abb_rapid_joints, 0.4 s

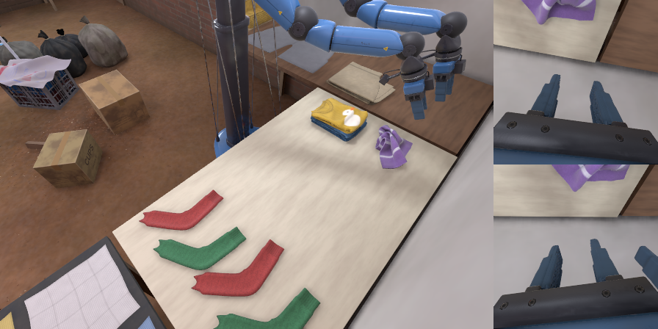R joints -23 49 45 -5 -61 8, 767 56 1024, 53 14 -84, -27 96 0, 44. L joints -1 47 51 -1 -73 1, 785 203 1024, 42 0 -91, 0 100 0, 47. Torso joints 772. Base. Camera 846 -802 1566, -46 42 -78, 69 72 -2
T_ROB_R: MoveAbsJ [-22.8,49.1,44.8,-4.9,-61.2,8.5], vmax, fine, tool0;
T_ROB_R: g_MoveTo 44.4;
T_ROB_L: MoveAbsJ [-1.2,47.2,51.1,-0.7,-73.3,1.4], vmax, fine, tool0;
T_ROB_L: g_MoveTo 46.8;
Set_torso [772.4];
Set_base [0.0,0.0,0.0];

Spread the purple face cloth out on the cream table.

T_ROB_R: MoveAbsJ [-22.7,49.1,45.6,-4.7,-62.0,8.3], vmax, fine, tool0;
T_ROB_L: MoveAbsJ [-1.2,47.5,51.4,-0.7,-73.8,1.4], vmax, fine, tool0;
Set_torso [748.7];
Set_base [0.1,-0.1,0.0];
